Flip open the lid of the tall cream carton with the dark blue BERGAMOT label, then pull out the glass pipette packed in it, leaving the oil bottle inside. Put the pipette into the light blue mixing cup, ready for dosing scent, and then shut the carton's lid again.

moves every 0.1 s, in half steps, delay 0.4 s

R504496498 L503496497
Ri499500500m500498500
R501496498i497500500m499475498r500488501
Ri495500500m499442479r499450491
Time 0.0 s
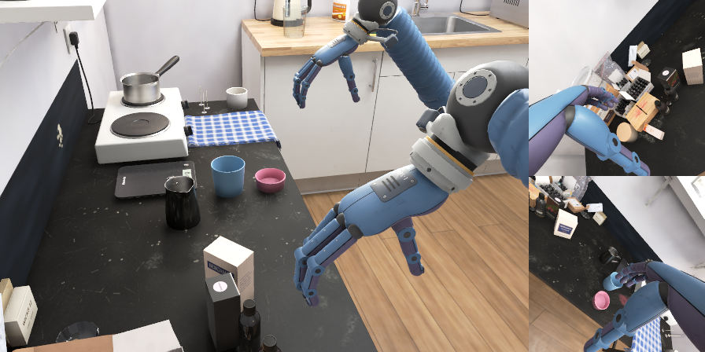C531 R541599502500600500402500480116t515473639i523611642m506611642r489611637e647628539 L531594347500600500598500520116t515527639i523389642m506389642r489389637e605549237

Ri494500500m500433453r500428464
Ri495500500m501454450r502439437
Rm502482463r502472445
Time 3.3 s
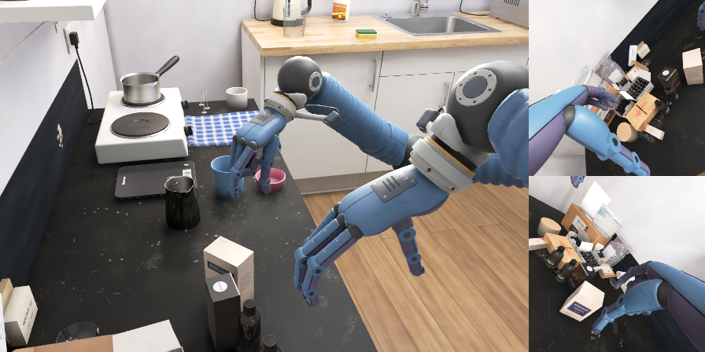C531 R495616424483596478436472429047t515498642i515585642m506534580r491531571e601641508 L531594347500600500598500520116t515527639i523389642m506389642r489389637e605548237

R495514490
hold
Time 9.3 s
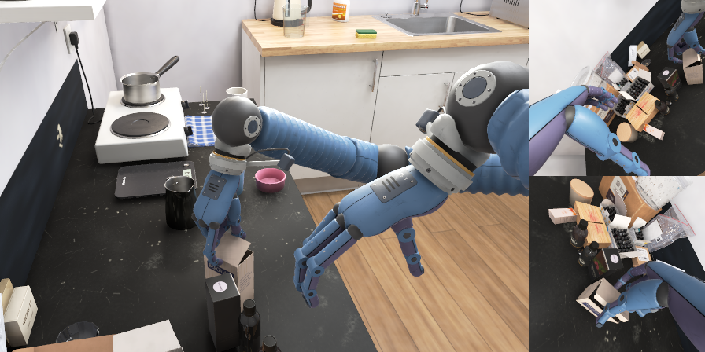C531 R487635410515597519446524419036t515508644i515581642m506536569r491535560e579635484 L531594347500600500598500520116t515527639i523389642m506389642r489389637e605548238

Ri500501500
Rt500499500i500501500
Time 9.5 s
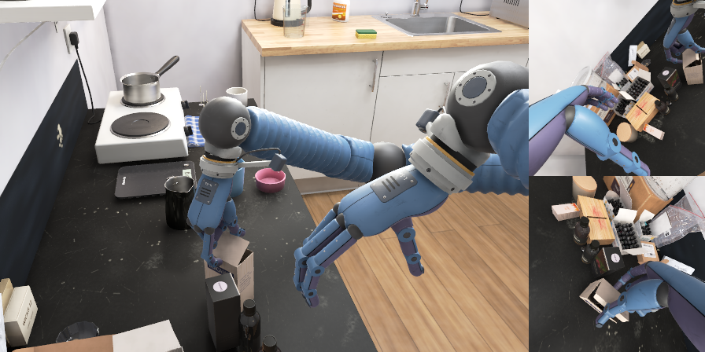C531 R486634410522593528448536422036t515508644i515582642m506536568r491535560e574630478 L531594347500600500598500520116t515527639i523389642m506389642r489389637e605548238

R503496500499500502500t500498500i500502500
R504492501491502511500 L503496497
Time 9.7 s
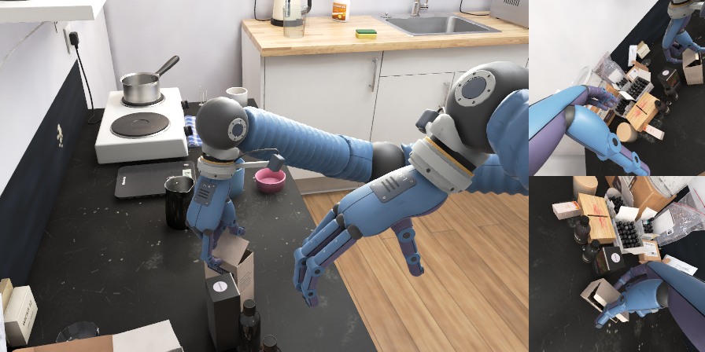C531 R486634410522593529448536423038t515507644i515583642m506536569r491534560e574630478 L531594347500600500598500520116t515527639i523389642m506389642r489389637e605548238

R505490504481504518500i500501500
R506488505473502522500t500497499i500499500m500499503r500499503
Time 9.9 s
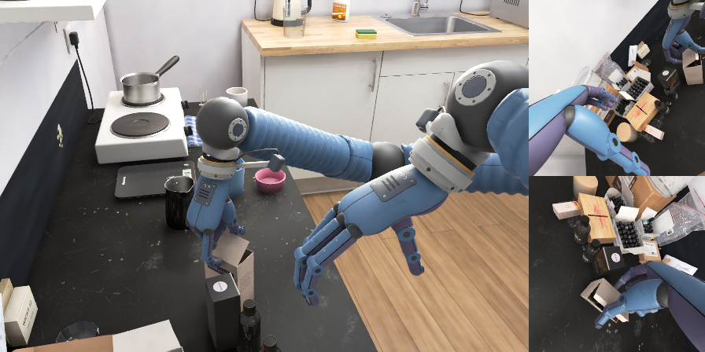C531 R486635410522593529448536423039t515506644i515583642m506536569r491534561e574630478 L531594347500600500598500520116t515527639i523389642m506389642r489389637e605548238

R506488505472500520500t500497499i500498500m500499506r500498506
R505490504472500520500t500497499i500497500m500499507r500498507
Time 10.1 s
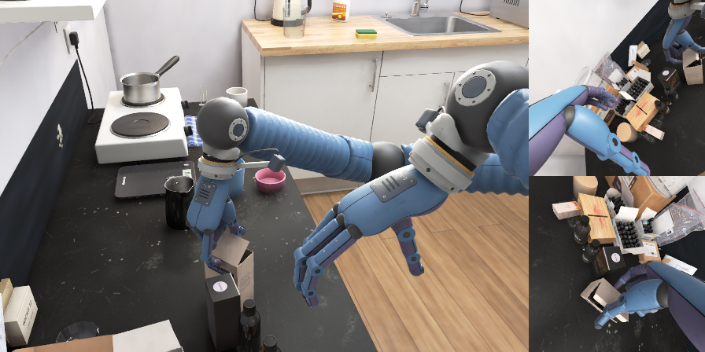C531 R486635410521594528448535422040t515505644i515584642m506536569r491534561e574630478 L531594347500600500598500520116t515527639i523389642m506389642r489389637e605548238

R506490502472500520500m500499507r500499506
R506490502472500520500r500499504e536536535
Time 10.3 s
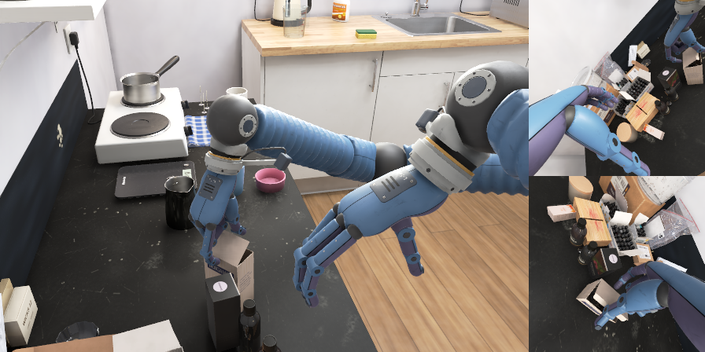C531 R486634410514597520444524421041t515504644i515585642m506536569r491534561e577632481 L531594347500600500598500520116t515527639i523389642m506389642r489389637e605548238

R505490504472500520500
R505492504470500519500m500500502
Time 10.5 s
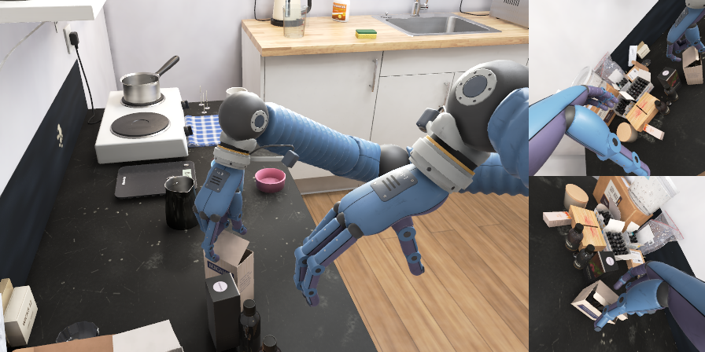C531 R486633410506599510443511419042t515502643i515583642m506535574r491533565e580636486 L531594347500600500598500520116t515527639i523389642m506389642r489389637e605548238

R506492502470500519500
R506494502472500520500
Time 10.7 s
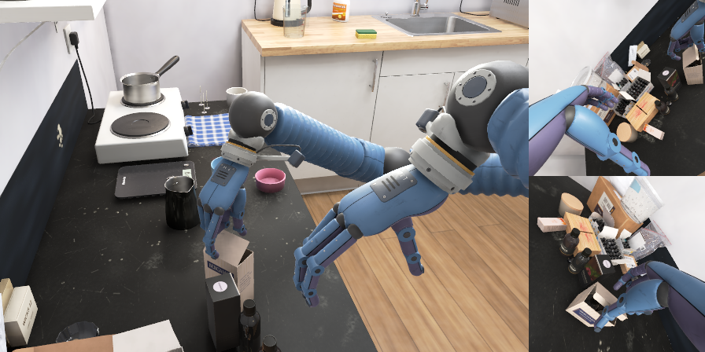C531 R486633410499600499443498418042t515501643i515582642m506535578r491532569e584639489 L531594347500600500598500520116t515527639i523389642m506389642r489389637e605548238

R504494501472500520500
R503494500472500520500
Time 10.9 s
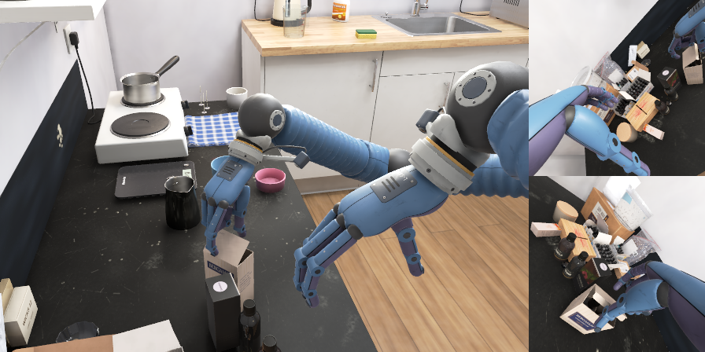C531 R486632410491599489443486419042t515501643i515582642m506534579r491531570e588643493 L531594347500600500598500520116t515527639i523389642m506389642r489389637e605549238

R503492500474500517500
R501488496482500511500
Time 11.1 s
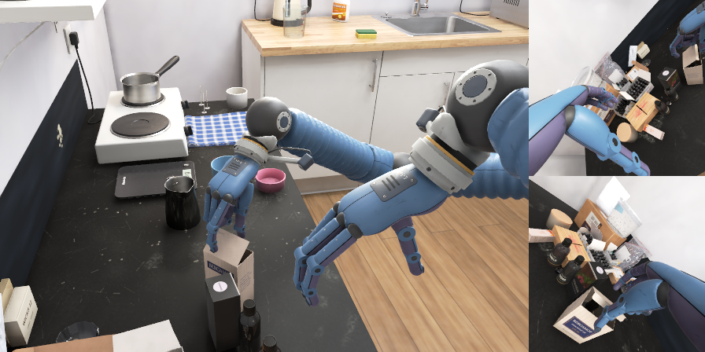C531 R486631410484596478445473421042t515501643i515582642m506535580r491531570e593647496 L531594347500600500598500520116t515527639i523389642m506389642r489389637e605549238

R498484493493500505500
R495478488
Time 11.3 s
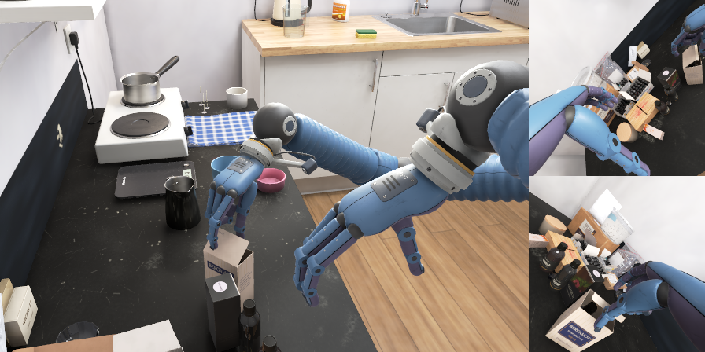C531 R486631410477592468447461425042t515501643i515582642m506535580r491531570e597652498 L531594347500600500598500520116t515527639i523389642m506389642r489389637e605549238

R492474482
R489470477
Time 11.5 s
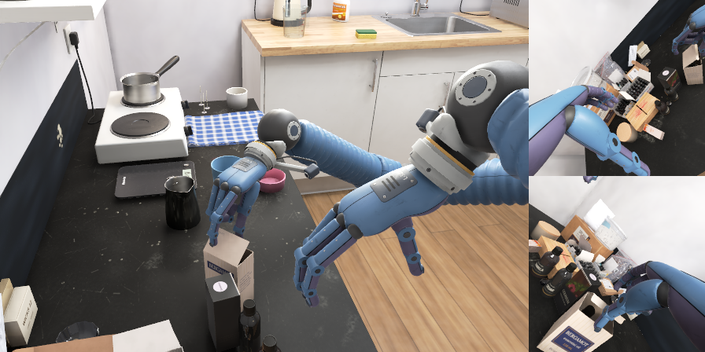C531 R485630409472587460450451428042t515501643i515582642m506535580r491531570e601657499 L531594347500600500598500520116t515527639i523389642m506389642r489389637e605549237

R486468474
R482474469
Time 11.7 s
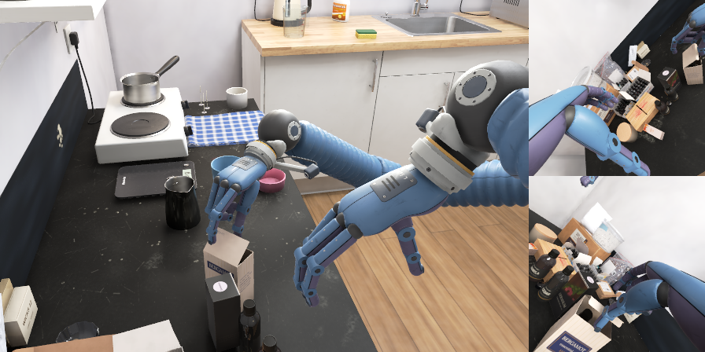C531 R485628409471586459450450429042t515501643i515582642m506535580r491531570e601658498 L531594347500600500598500520116t515527639i523389642m506389642r489389637e605549237

R479482466
R479490466
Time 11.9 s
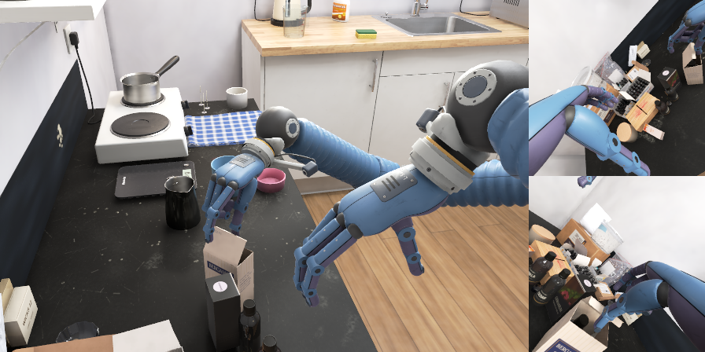C531 R484626407471587459450450429042t515501643i515582642m506535580r491531570e599657497 L531594347500600500598500520116t515527639i523389642m506389642r489389637e605549237

R481496467
R482506469
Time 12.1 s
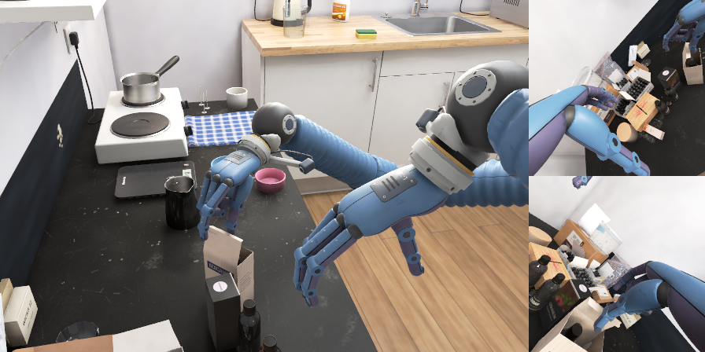C531 R482623404471587459450450429042t515501643i515582642m506535580r491531570e596655494 L531594347500600500598500520116t515527639i523389642m506389642r489389637e605549238

R487506475t500501500i500498500
R499500492502502501500t500505500i500495500
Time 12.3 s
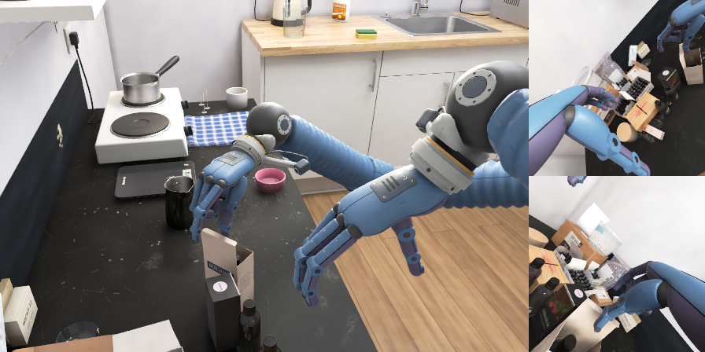C531 R479622400471587459450450429042t515501643i515582642m506535580r491531570e593654491 L531594347500600500598500520116t515527639i523389642m506389642r489389637e605549238

R512492511504502501500t500508501i500492500
R519488524506502500500t499510501i500490500
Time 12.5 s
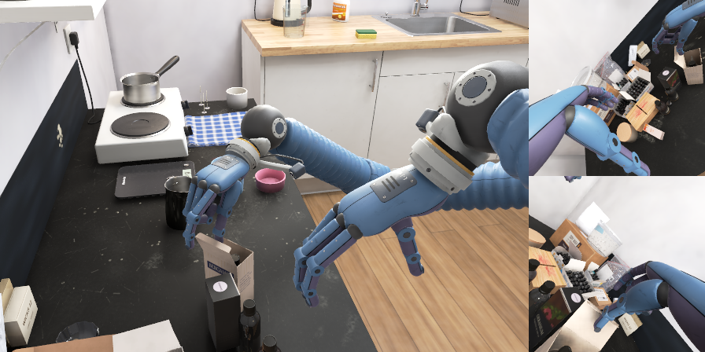C531 R477622397471587459450450429042t515501643i515582642m506535580r491531570e590654488 L531594347500600500598500520116t515527639i523389642m506389642r489389637e605549238

R522488530506502500500t499511501i500489500
R519492533507502501500t499512501i500489500
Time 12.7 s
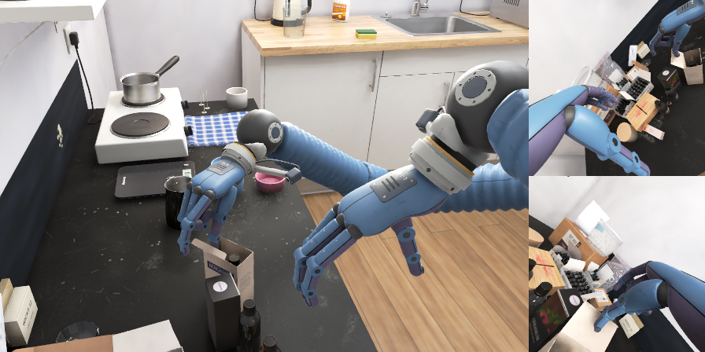C531 R475623395471587459450450429042t515501643i515581642m506535580r491531570e589655486 L531594347500600500598500520116t515527639i523389642m506389642r489389637e605549238

R519496533t499512500i500489500
R516500533506500500500t499511500i500490500
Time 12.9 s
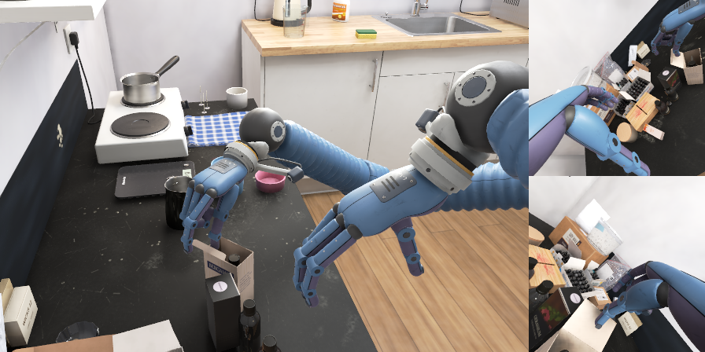C531 R477623397471587461450451428034t516507644i515575642m506535580r491531570e589654487 L531594347500600500598500520116t515527639i523389642m506389642r489389637e605549238

R515504534507502501500t499510500i500495500
R510510531507502501500t499505500i500496500
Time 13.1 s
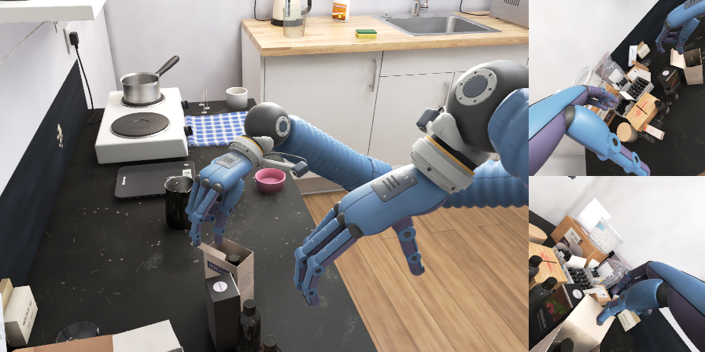C531 R479622401470588463449453428025t516512644i515568642m506536580r491531570e591653490 L531594347500600500598500520116t515527639i523389642m506389642r489389637e605549238

R509516529506502500500t499504500
R506520521506502500500t499500500i500498499
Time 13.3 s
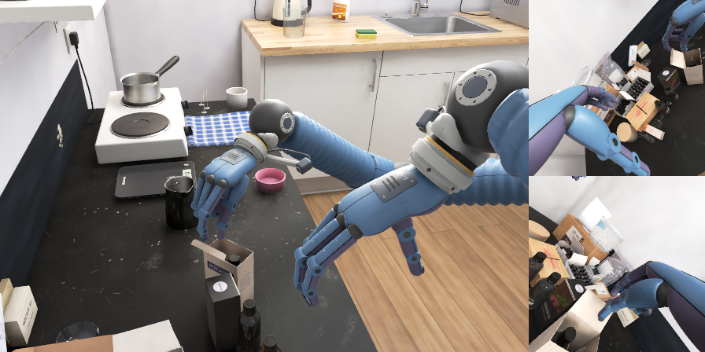C531 R480623404470589465449454427016t516518645i515562642m506536580r491531570e593653493 L531594347500600500598500520116t515527639i523389642m506389642r489389637e605549238

R504522514506500500500t499504500i501495498m500499498r500501498
R503520508504500501500t499502500i500499500m500498501r500500501
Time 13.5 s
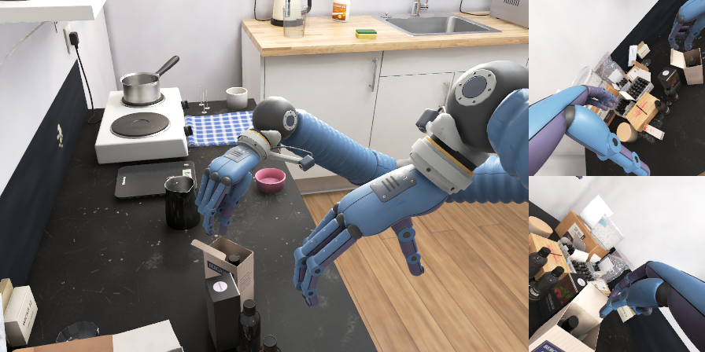C531 R482624409469590468449456426009t516523645i515558642m506536580r491531570e596652497 L531594347500600500598500520116t515527639i523389642m506389642r489389637e605549238

R503514503504502501500t499500500r500500501
R503506500t499503499i500498499m500499499r500500499
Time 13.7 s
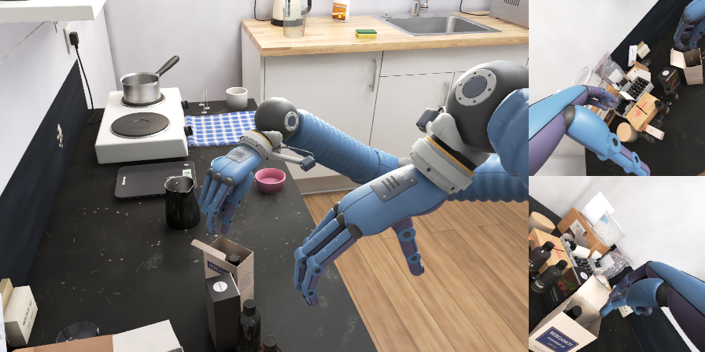C531 R482626411469590470448457426008t516524645i515557643m506536580r491531570e597652498 L531594347500600500598500520116t515527639i523389642m506389642r489389637e605549238

Rm500500497r500500496
Ri500497499r500500496
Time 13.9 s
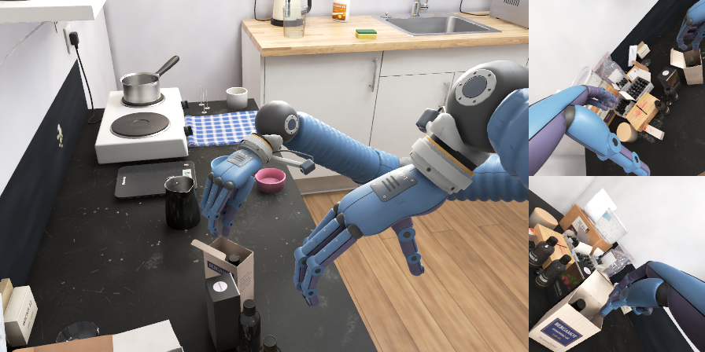C531 R482629413469591471448459425006t516524645i516555641m506536579r491532569e598652499 L531594347500600500598500520116t515527639i523389642m506389642r489389637e605549238

Rt499500499i499502501m500499503r500500502
R501494498500502500500t499500499m500499502
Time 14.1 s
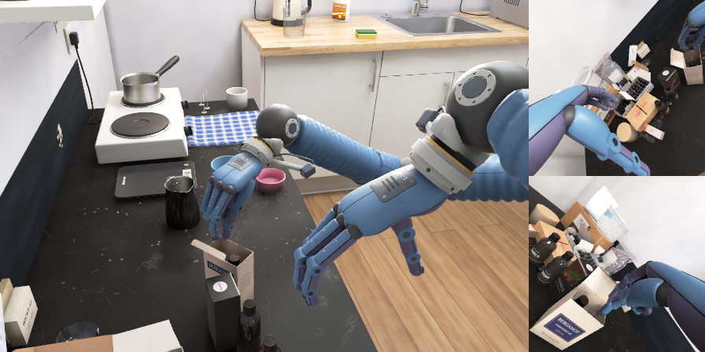C531 R482631413469591473448459425007t516523645i515556642m506535580r492531571e599653500 L531594347500600500598500520116t515527639i523389642m506389642r489389637e605549238

R503496497500512500500m500499502
R503500497498526499500m500499502
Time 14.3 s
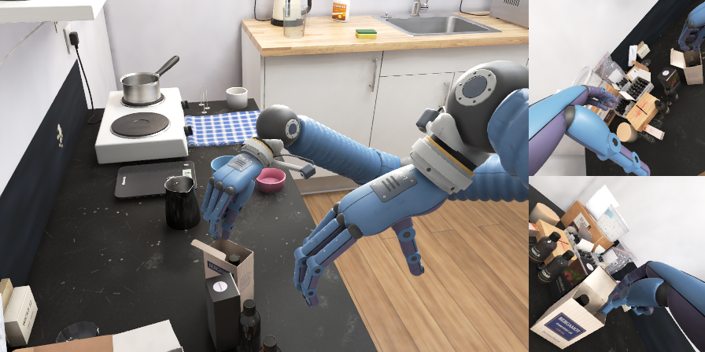C531 R482631413469591473448460425003t516526644i516553641m506536578r492532567e599653500 L531594347500600500598500520116t515527639i523389642m506389642r489389637e605549238

R503504497500534500500
R504508495500534500500
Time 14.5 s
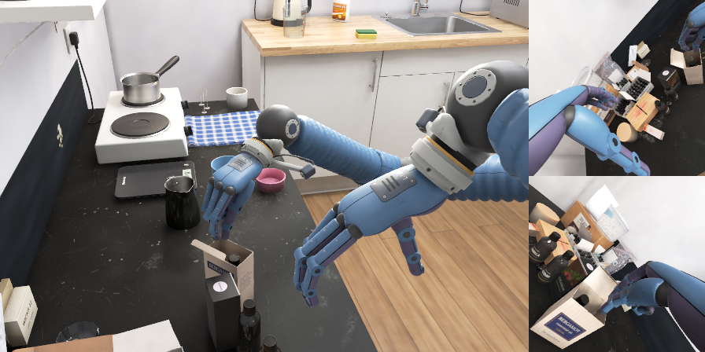C531 R482631413469591473447460425003t516527644i515555642m506536579r492531569e599653500 L531594347500600500598500520116t515527639i523389642m506389642r489389637e605549238

R504512495500534500500
R504514495500536500500
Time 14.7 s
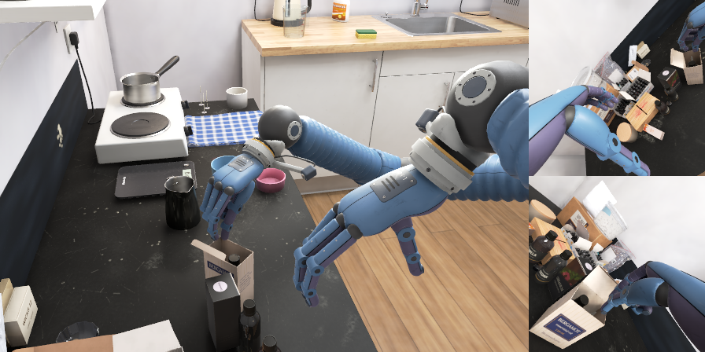C531 R482631413467591475443460428002t517528644i515556642m506536580r491532570e600653500 L531594347500600500598500520116t515527639i523389642m506389642r489389637e605549238

R503518497502532501500
R503518497502526501500
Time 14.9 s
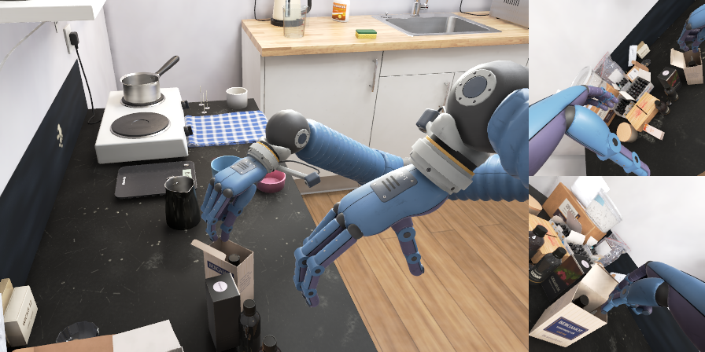C531 R482632413464591480432460439002t517529644i515556642m506535581r491532570e601654501 L531594347500600500598500520116t515527639i523389642m506389642r489389637e605549237

R503510497502516501500
hold
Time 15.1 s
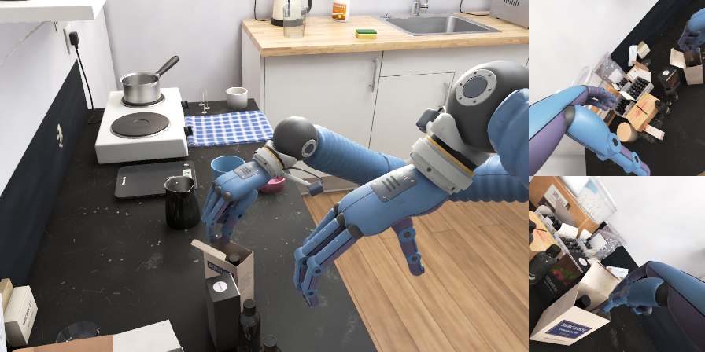C531 R482634413463591483426460446002t517529644i515556642m506535581r491532570e602655501 L531594347500600500598500520116t515527639i523389642m506389642r489389637e605549237

R503496500
hold
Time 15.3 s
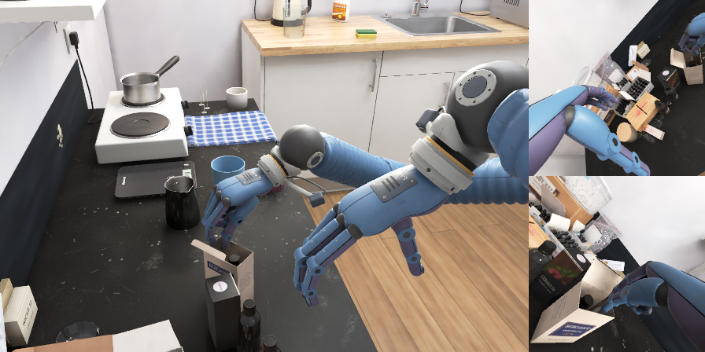C531 R482636413461591488421460454002t517529644i515556642m506535581r491532570e602657500 L531594347500600500598500520116t515527639i523389642m506389642r489389637e605549238

hold
hold
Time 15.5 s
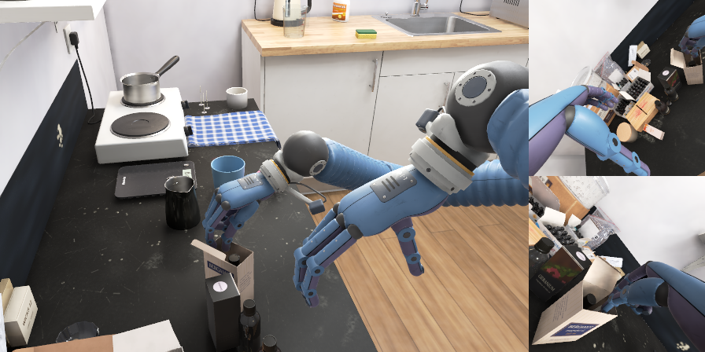C531 R482637413460591490419459458002t517529644i515556642m506535581r491532570e602658499 L531594347500600500598500520116t515527639i523389642m506389642r489389637e605549238

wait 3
R501504498t499498498
R498514499
R498518499
R501516498
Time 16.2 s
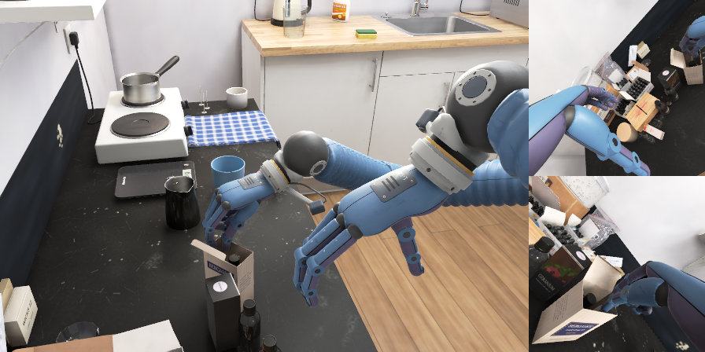C531 R482637413460591490419460458002t517529644i515556642m506535581r491532570e602658499 L531594347500600500598500520116t515527639i523389642m506389642r489389637e605549238

R501510498t498494499
R501506498
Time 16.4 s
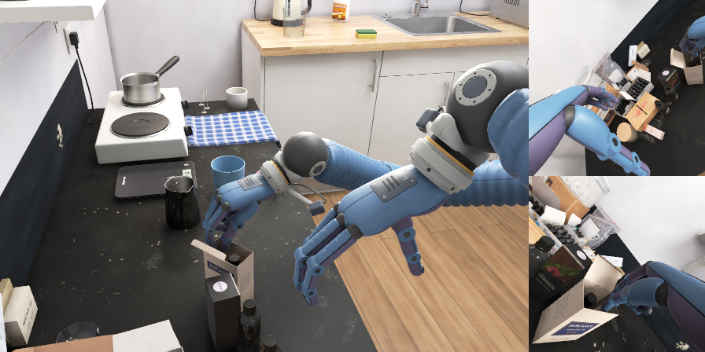C531 R482638413460591490419459458000t517531644i515556642m506535581r491532570e603659499 L531594347500600500598500520116t515527639i523389642m506389642r489389637e605549238

R501502498
R501500498
